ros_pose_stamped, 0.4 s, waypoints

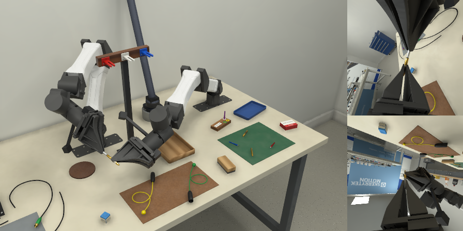R 320 -383 167, 85 37 -37, -50 78 -37, 4. L 363 -356 151, 15 -93 -33, -49 22 -85, 6. Camera 1185 -688 824, -71 48 -51, 56 83 -1
right_pose: {position: {x: 0.3197, y: -0.3827, z: 0.1672}, orientation: {x: -0.329, y: 0.761, z: -0.001, w: 0.559}}
right_gripper: {position: 0.0041}
left_pose: {position: {x: 0.3628, y: -0.3559, z: 0.1511}, orientation: {x: 0.250, y: -0.775, z: 0.574, w: 0.088}}
left_gripper: {position: 0.0058}

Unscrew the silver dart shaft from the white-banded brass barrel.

right_pose: {position: {x: 0.3210, y: -0.3842, z: 0.1663}, orientation: {x: -0.476, y: 0.681, z: -0.107, w: 0.546}}
right_gripper: {position: 0.0200}
left_pose: {position: {x: 0.3630, y: -0.3560, z: 0.1507}, orientation: {x: 0.252, y: -0.775, z: 0.573, w: 0.087}}
left_gripper: {position: 0.0000}
